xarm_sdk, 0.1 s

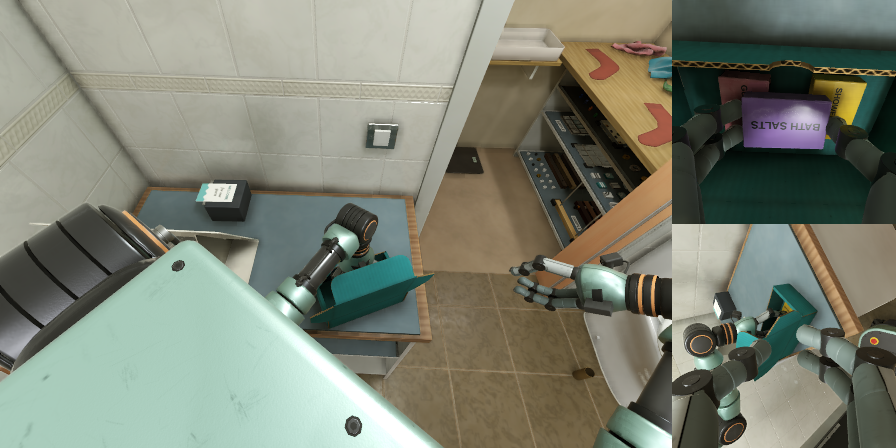R 525 -81 283, 0 75 -66, -1 -66 -75, 21, tips 0 -19 146, 12 18 147, -12 19 147. L 416 214 58, -7 -12 -99, 85 -53 0, 66, tips 0 43 146, 12 -40 147, -12 -41 147. Base. Head 38 54. Camera 111 45 805, 46 36 -81, 61 -79 0
right.set_servo_cartesian([524.7, -81.2, 282.8, -131.0, 0.2, -0.3])
right.set_gripper_position(140)
right.move_thumb(0.0, -19.4, 145.6)
right.move_index(11.5, 18.4, 146.9)
right.move_middle(-11.5, 18.7, 146.9)
left.set_servo_cartesian([416.4, 213.8, 57.7, 180.0, 8.0, 57.8])
left.set_gripper_position(446)
left.move_thumb(0.0, 43.1, 145.7)
left.move_index(11.5, -39.6, 146.9)
left.move_middle(-11.5, -40.7, 146.7)
base.move(0.0, 0.0, 0.0)
head.move(37.9, 54.0)

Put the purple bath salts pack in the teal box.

right.set_servo_cartesian([524.9, -81.2, 282.7, -131.0, 0.2, -0.3])
right.set_gripper_position(143)
right.move_thumb(0.0, -19.5, 145.6)
right.move_index(11.5, 18.7, 147.0)
right.move_middle(-11.5, 18.8, 146.7)
left.set_servo_cartesian([416.5, 213.8, 57.4, 180.0, 8.0, 57.8])
left.set_gripper_position(472)
left.move_thumb(0.0, 46.1, 145.7)
left.move_index(11.5, -42.6, 147.0)
left.move_middle(-11.5, -43.7, 146.7)
base.move(-0.1, 0.0, 0.0)
